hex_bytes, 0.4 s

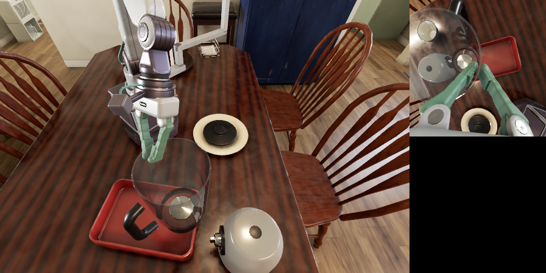R -104 331 239, -12 88 -46, -78 20 59, 2. Camera 676, 0 76 65, 100 0 0

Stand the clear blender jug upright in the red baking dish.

7FAB6793B6858CDB13FFF
